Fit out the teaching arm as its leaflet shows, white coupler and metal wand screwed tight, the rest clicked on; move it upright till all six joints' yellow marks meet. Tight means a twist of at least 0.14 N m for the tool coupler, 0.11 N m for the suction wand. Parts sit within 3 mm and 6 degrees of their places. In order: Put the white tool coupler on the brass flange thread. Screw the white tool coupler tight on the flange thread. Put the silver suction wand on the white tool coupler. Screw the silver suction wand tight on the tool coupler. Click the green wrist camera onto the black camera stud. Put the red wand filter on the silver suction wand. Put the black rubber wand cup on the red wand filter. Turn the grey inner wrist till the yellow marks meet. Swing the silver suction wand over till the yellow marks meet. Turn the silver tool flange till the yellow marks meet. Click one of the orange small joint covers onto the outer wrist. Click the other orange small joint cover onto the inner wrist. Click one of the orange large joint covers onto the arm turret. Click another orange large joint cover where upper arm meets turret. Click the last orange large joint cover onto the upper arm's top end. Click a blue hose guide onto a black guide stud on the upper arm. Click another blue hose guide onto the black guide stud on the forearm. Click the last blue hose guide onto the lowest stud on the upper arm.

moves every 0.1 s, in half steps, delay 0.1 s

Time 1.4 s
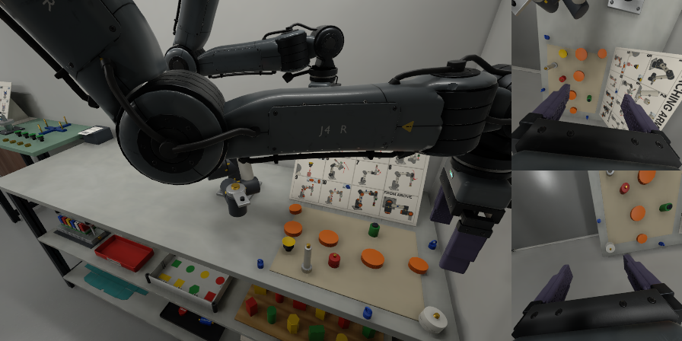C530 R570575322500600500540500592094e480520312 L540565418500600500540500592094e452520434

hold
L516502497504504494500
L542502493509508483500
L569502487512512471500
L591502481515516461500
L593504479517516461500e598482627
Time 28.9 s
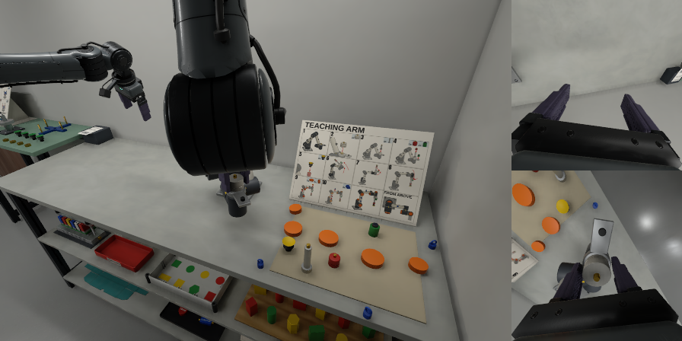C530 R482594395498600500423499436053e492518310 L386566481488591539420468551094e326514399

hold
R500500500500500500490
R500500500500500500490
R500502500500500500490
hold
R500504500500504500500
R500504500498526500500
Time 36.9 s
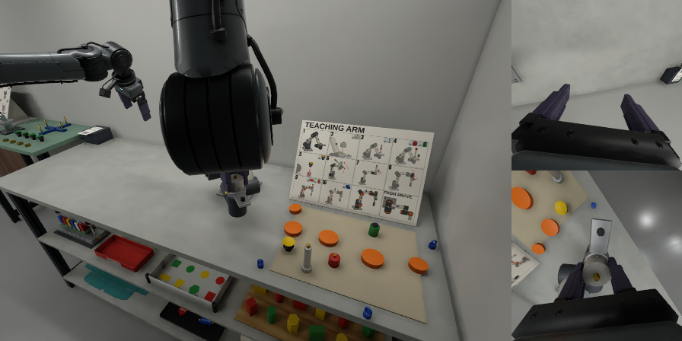C530 R482595395498600500415498447043e490518309 L386566481488591539420468551094e326514399

R500504500498592500500
R500504500498600500500
R500504500498602498500
R500504500498602498500
R500504500498602498500
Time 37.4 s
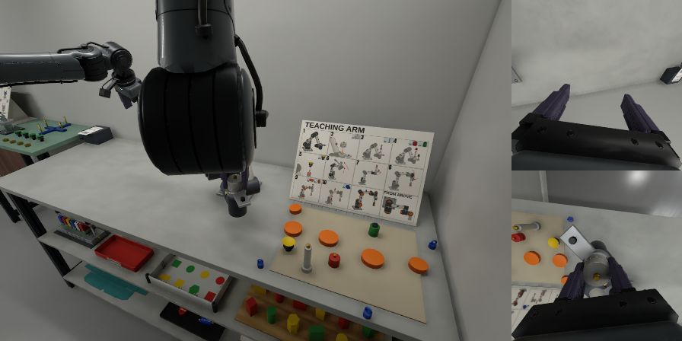C530 R482595395498600500402498522043e487517308 L386566481488591539420468551094e326514399

R500504500498600500500
R500504500498600500500
R500504500498600498500
R500504500498602498500
R500504500498602500500e489504511
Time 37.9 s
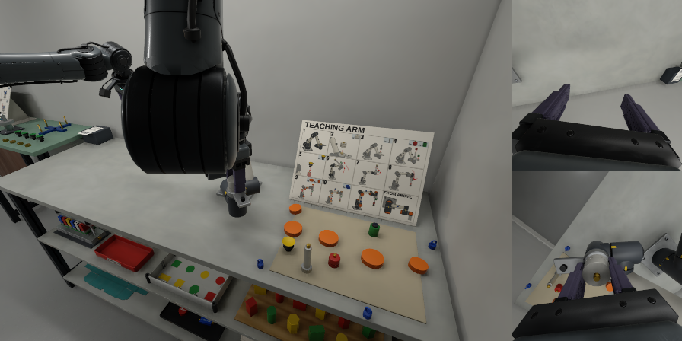C530 R482595395498600500470499595043e482518309 L386566481488591539420468551094e326514399

R500504500498600500500
R500504500496600500500
R500504502496602500500
R500504502496602500500
R500504502498602498500
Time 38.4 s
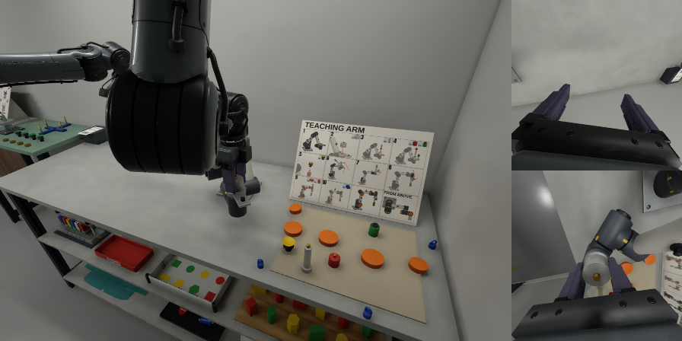C530 R482595395498600500553501585043e477519312 L386566481488591539420468551094e326514399

R500504502498602500500
R500504502498600500500
R500504502498600500500e436498535
R500504502498598500500
R500504500498576500500e442490530
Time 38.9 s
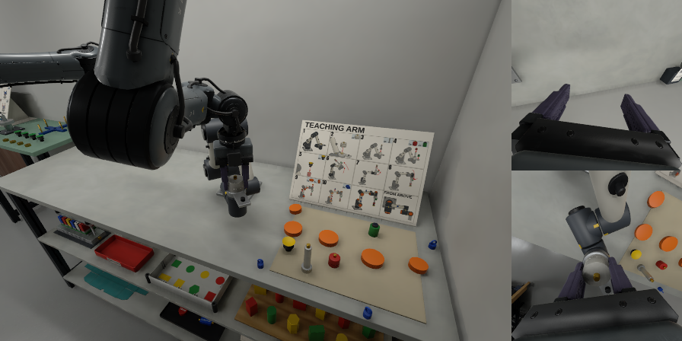C530 R482595395498600500600502498043e460519322 L386566481488591539420468551094e326514399

R500504500498550500500e477494514
R500504500498528500500
hold
hold
R500502502500504500515
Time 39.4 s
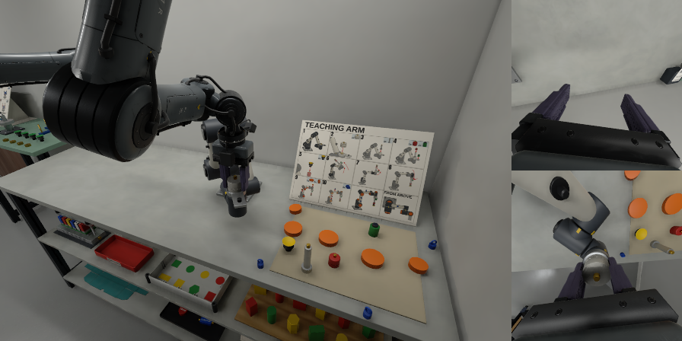C530 R482595395498600500595502467043e457519323 L386566481488591539420468551094e326514399

hold
R500500502
hold
hold
hold
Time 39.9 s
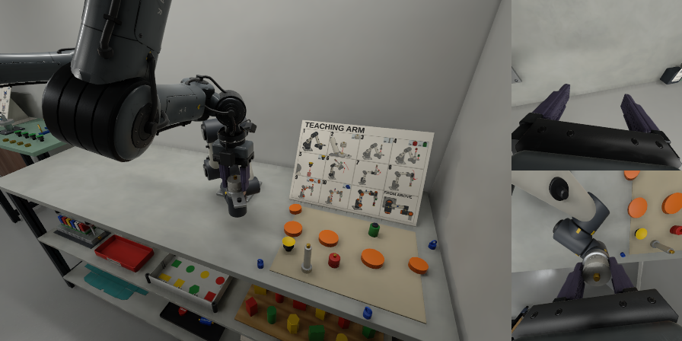C530 R482595395498600500594502467053e456519323 L386566481488591539420468551094e326514399

hold
hold
R500490500500482500500
R500480500500460500500e597522477
R500474500502446500500e651524475
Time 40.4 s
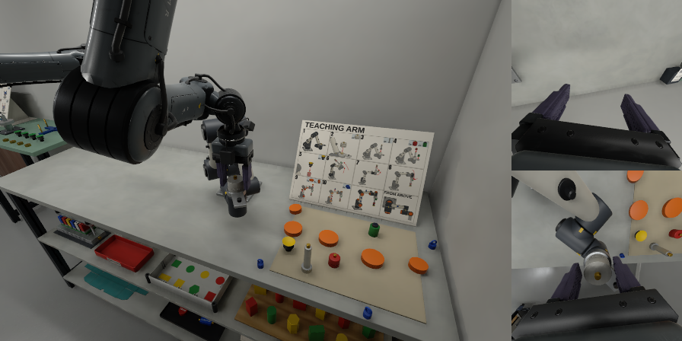C530 R482593396498600500598502480058e466521321 L386566481488591539420468551094e326514399

R502470500502438500500e665514482
R502474498500446500500e629498484
R500484498498470502500e559488480
Re504490478
hold
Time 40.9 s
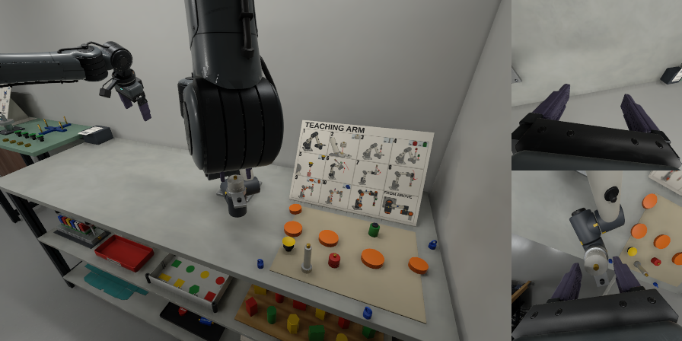C530 R482588395498600499599502516058e493522317 L386566481488591539420468551094e326514399

Re488490479
R500500500502500500480
R502490496502476500500e508488477
R504472498502440500500e531486480
R526478478502422500500
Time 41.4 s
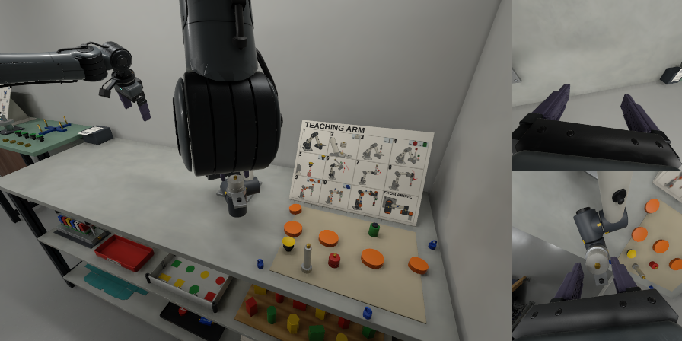C530 R482585395498600500593502537038e495518311 L386566481488591539420468551094e326514399

R551502454502424500500
R566528439500426500500
R578544442500424498500
R580556448500420498500
R579564452500418498500
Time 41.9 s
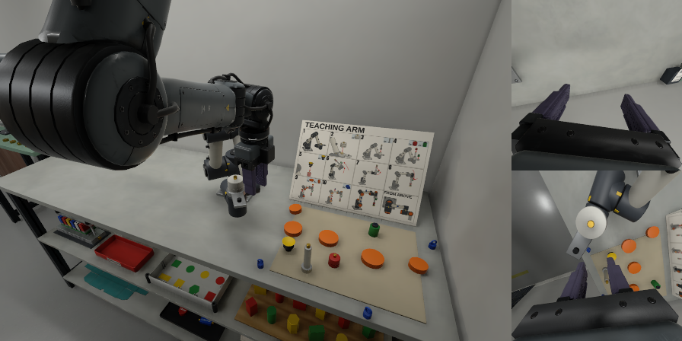C530 R498591382499600499550501586038e466511304 L386566481488591539420468551094e326514399

R575568456502418498500e462516551
R573566461502418500500e512526531
R575564460502418500500
R573562462502420500500
R560554468500432500500
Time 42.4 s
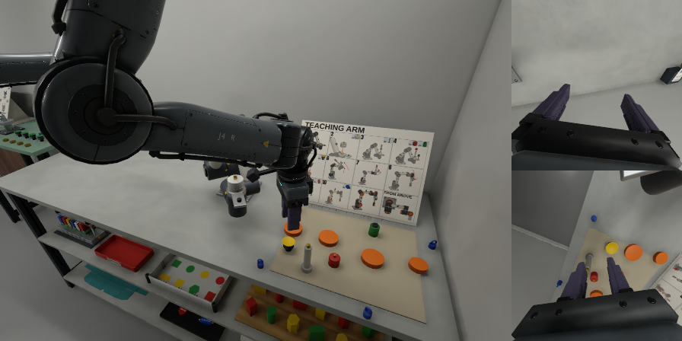C530 R521611370499600500467500594038e462517315 L386566481488591539420468551094e326514399

R546540477500450498500
R529526486502468500500
R516514493500482500500
R506506498500492500500
R502502498
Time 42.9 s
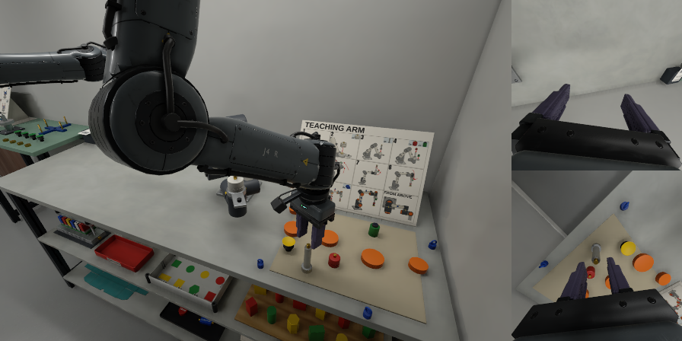C530 R528617366500600500441500581038e473519313 L386566481488591539420468551094e326514399

hold
hold
hold
R500522500
R498546500
R498564500
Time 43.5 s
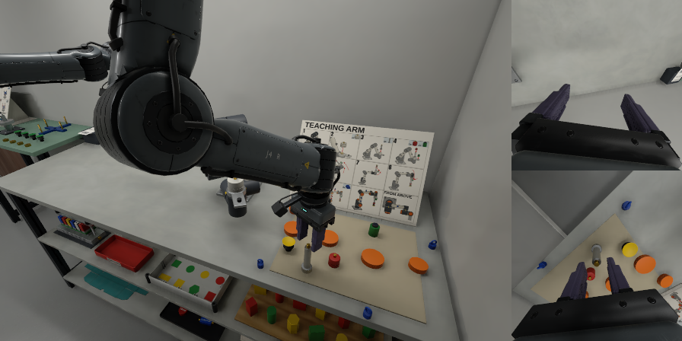C530 R528622365500600500441500581038e475519313 L386566481488591539420468551094e326514399

R500570500
R502562500
R500546500
R500528500
R498516500
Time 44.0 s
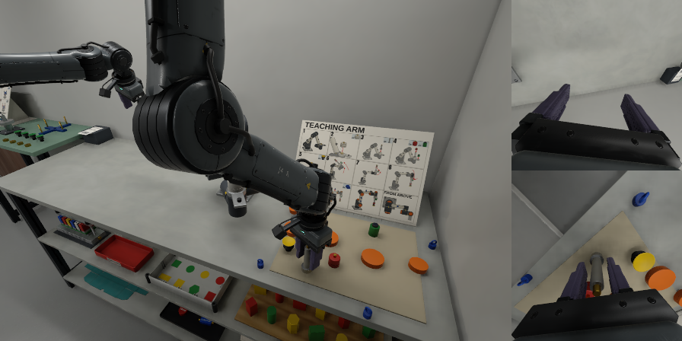C530 R528637366500600500441500581038e482522317 L386566481488591539420468551094e326514399

R500506500
hold
hold
R500500500500500500462
hold
hold
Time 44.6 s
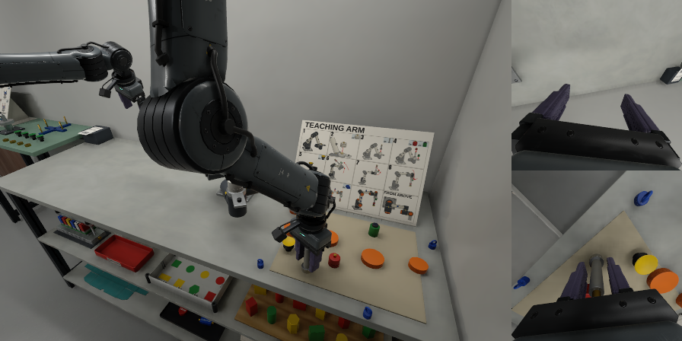C530 R528638365500600500441500581036e482522318 L386566481488591539420468551094e326514399

hold
hold
hold
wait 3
Re477504514
Re460506525
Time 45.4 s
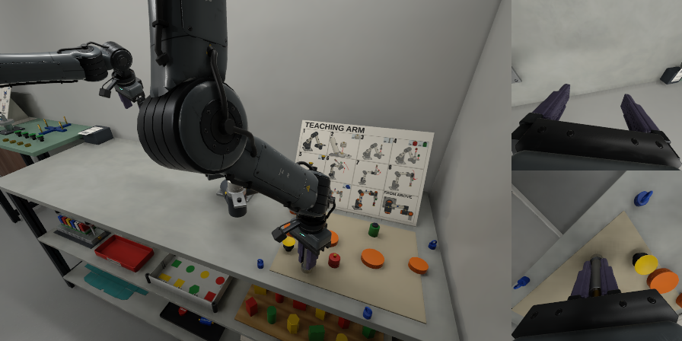C530 R528638365500600500441500581017e480523319 L386566481488591539420468551094e326514399

R498500502e460506529
R500490500e463502521
R500468498e466496503
R494444500500492500500
R480422505500470500500
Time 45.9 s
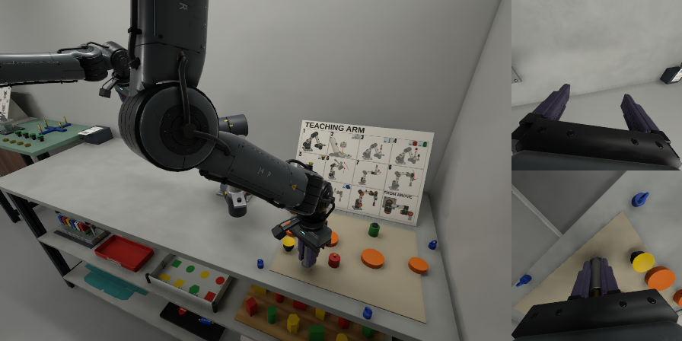C530 R528633366500600500440500580017e470522322 L386566481488591539420468551094e326514399

R467410510500448500500
R453414515500426502500
R443422518502412502500
R441424520502406502500
R439426519500406502500
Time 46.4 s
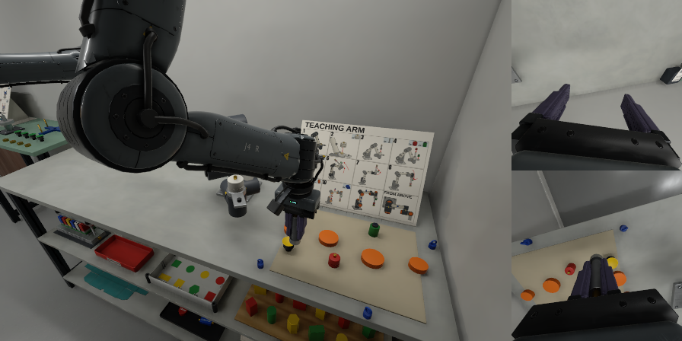C530 R517610369500600501405499530017e470514305 L386566481488591539420468551094e326514399

R439426521500406502500
R437424521500406502500
R436424525500406502500
R434428533500408502500
R435434547500414502500e403526571
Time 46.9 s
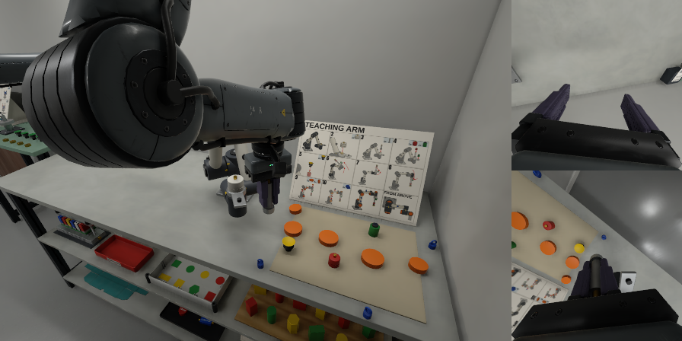C530 R500589376499600500416499445017e472511301 L386566481488591539420468551094e326514399

R434440561500424502500e382522589
R433448573500436502500e414516579
R447462570500448500500e468516553
R464486553500464500500e504518530
R476504532500480500500e521516514
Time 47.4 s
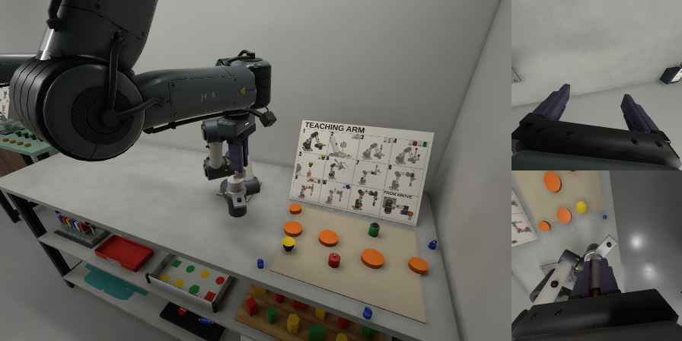C530 R485576391498600499460499408017e455515317 L386566481488591539420468551094e326513399

R489512513500490500500
R496512502
hold
hold
hold
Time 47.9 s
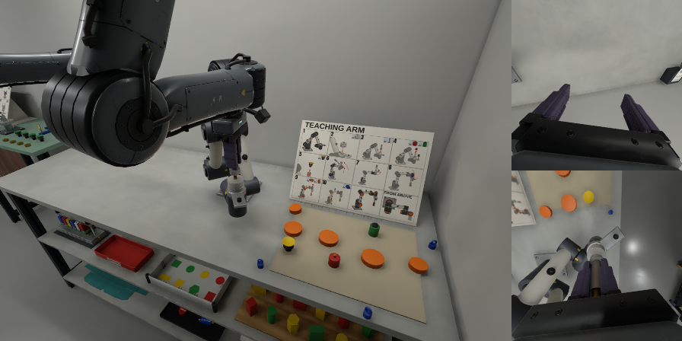C530 R482578395498600499469499405017e460518318 L386566481488591539420468551094e326514399

hold
hold
R500506500
R500510500
R500510500
R500510500
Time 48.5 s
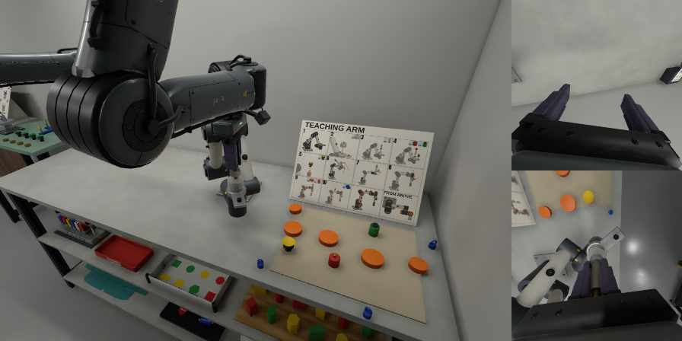C530 R482579395498600499469499405017e462518317 L386566481488591539420468551094e326514399

R500508500
R500506500
R500504500
hold
hold
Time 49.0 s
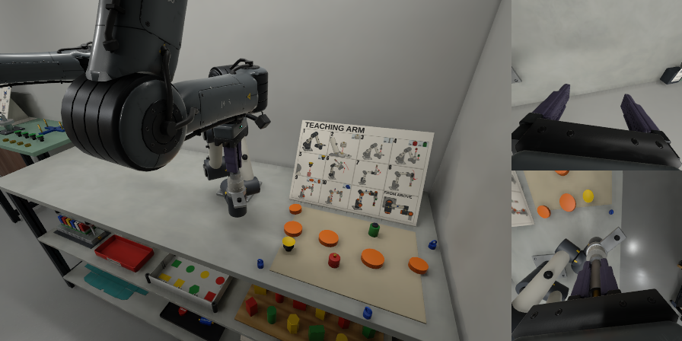C530 R482581395498600499469499405017e466519316 L386566481488591539420468551094e326514399

hold
R500500500
R500502500500504502500
R500502500500526500500
R500502500498554500500
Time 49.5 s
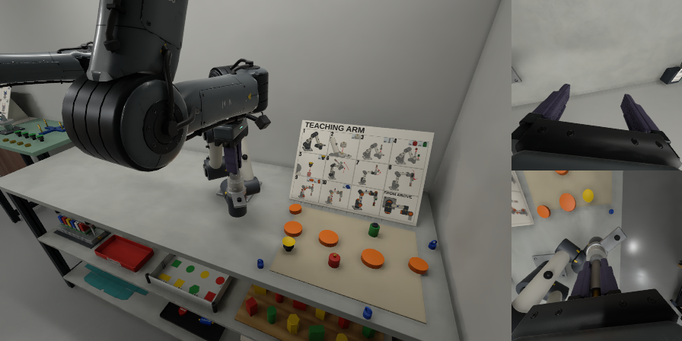C530 R482581395498600500468499405017e466519316 L386566481488591539420468551094e326514399

R500502500498580500500
R500502500498596500500
R500502500498604500500
R500502500498606500500
R500502500498604500500
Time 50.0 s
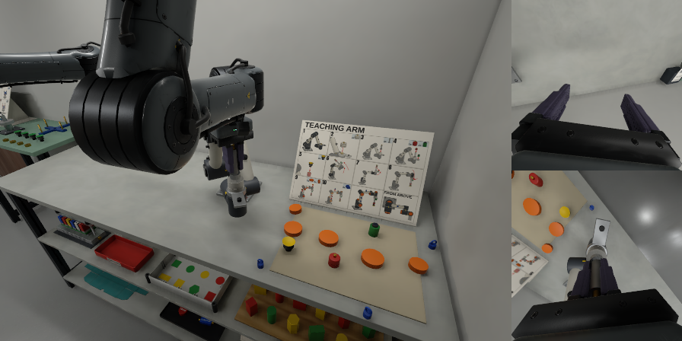C530 R482581395498600500412498453017e473518311 L386566481488591539420468551094e326514399

R500502500496604500500
R500502498498606500500
R500502498498604498500
R500502500496604500500
R498502500498604500500e514498495
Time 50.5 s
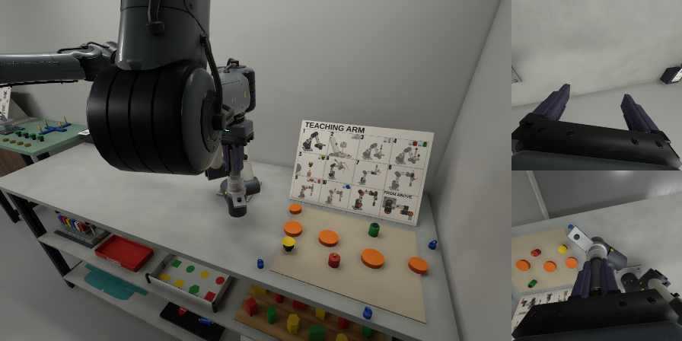C530 R482581395498600500418499557017e480516307 L386566481488591539420468551094e326514399

R498502500498606498500
R498502500496606500500
R498502500498604500500
R498502500498604500500
R498502500496604500500
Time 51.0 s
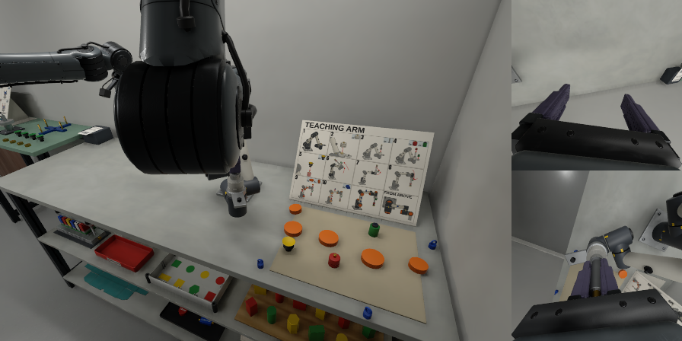C530 R482581395498600500505500600017e486516305 L386566481488591539420468551094e326514399

R498502500498604500500
R498502500498604500500
R498502502496604500500
R498502502496604500500
R498502502496604500500
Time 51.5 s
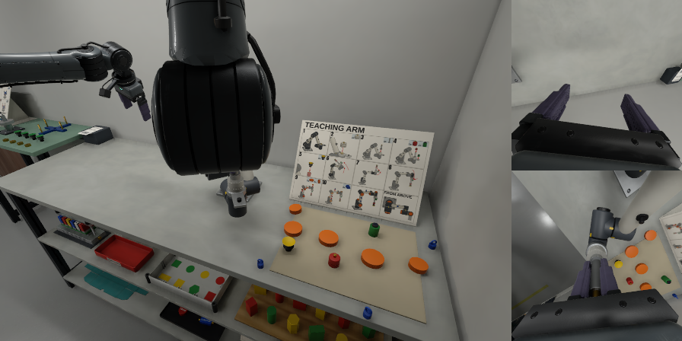C530 R482581395498600500581502559017e492516306 L386566481488591539420468551094e326514399

R498502502496604500500
R498502502496600500500e539514533
R500502502498578500500e543516539
R500502502498552500500
R500502502498526500500e515506519
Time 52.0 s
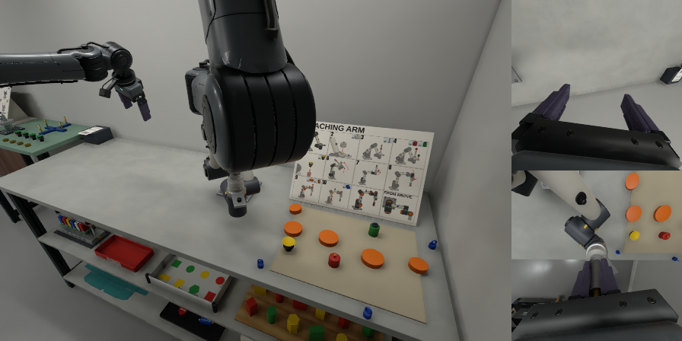C530 R482581395498600500594502467017e502519314 L386566481488591539420468551094e326514399

hold
hold
hold
R500500500
R500500500498498500515e505502508
R500500500498498500510e505502508
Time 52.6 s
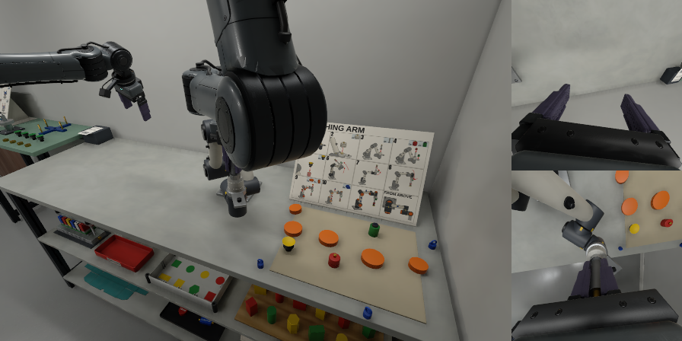C530 R482581395498600500592502460017e503519314 L386566481488591539420468551094e326514399

Re504502506
hold
hold
hold
R502500500500496500500
